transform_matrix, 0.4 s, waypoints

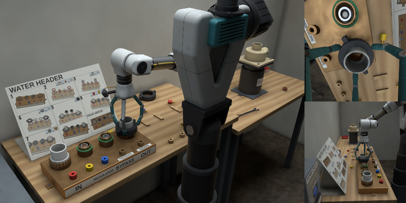R 372 40 90, 1 -1 -100, 73 -69 2, 87, tips 0 -47 199, 44 27 199, -44 26 200. Base. Camera -527 676 787, 67 -58 -47, -65 -76 1
matrix: 0.687 0.726 0.008 0.372 0.726 -0.687 -0.015 0.040 -0.006 0.016 -1.000 0.090; gripper: 0.087; thumb: 0.000 -0.047 0.199; index: 0.044 0.027 0.199; middle: -0.044 0.026 0.200
base: 0.000 0.000 0.000

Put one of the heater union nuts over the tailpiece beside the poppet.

matrix: 0.130 0.991 0.001 0.373 0.991 -0.130 0.000 0.039 0.001 0.001 -1.000 0.110; gripper: 0.095; thumb: 0.000 -0.054 0.199; index: 0.047 0.028 0.199; middle: -0.047 0.027 0.199
